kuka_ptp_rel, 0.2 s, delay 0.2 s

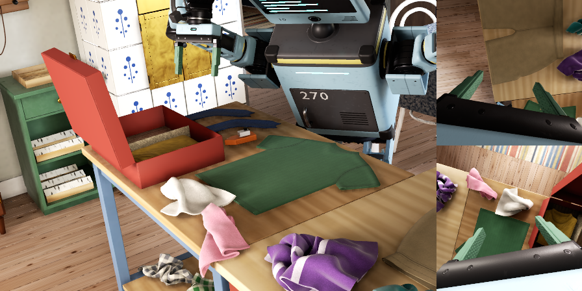R joints 160 28 -92 71 100 -102 47, 610 -205 349, 32 -3 -95, -7 -100 1, 101. L joints 168 50 -99 57 88 -116 37, 545 522 369, 17 16 -97, 59 -81 -3, 101. Torso joints 280. Base. Camera 2024 590 791, -82 -44 -38, -43 90 -11

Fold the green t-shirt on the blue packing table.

R: PTP_REL {A1 -1.82, A2 -1.50, A3 -0.86, A4 1.22, A5 -1.81, A6 1.64, A7 5.22}
R: GRIP(92.0)
L: PTP_REL {A1 -2.34, A2 2.59, A3 1.47, A4 8.24, A5 2.78, A6 1.31, A7 -0.04}
L: GRIP(92.0)
